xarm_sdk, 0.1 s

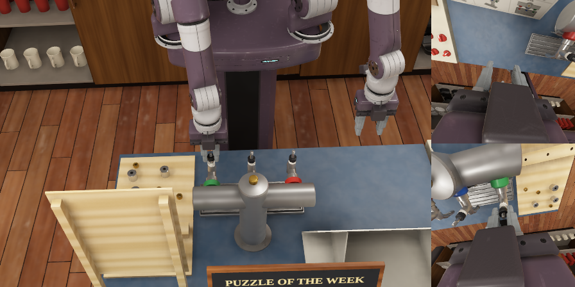R 386 -99 268, -1 0 -100, 0 -100 0, 19. L 352 316 317, -1 0 -100, -1 -100 0, 44. Base. Camera 1235 -33 1326, -64 -4 -76, 0 100 -5
right.set_servo_cartesian([385.7, -98.8, 267.9, 180.0, 0.5, -0.1])
right.set_gripper_position(174)
left.set_servo_cartesian([352.3, 315.6, 317.3, -179.9, 0.4, -0.7])
left.set_gripper_position(395)
base.move(0.0, 0.0, 0.0)

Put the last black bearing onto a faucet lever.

right.set_servo_cartesian([385.3, -98.4, 262.1, 180.0, 0.4, -0.1])
right.set_gripper_position(0)
left.set_servo_cartesian([352.4, 315.7, 317.2, -179.9, 0.4, -0.7])
base.move(0.0, 0.1, 0.0)
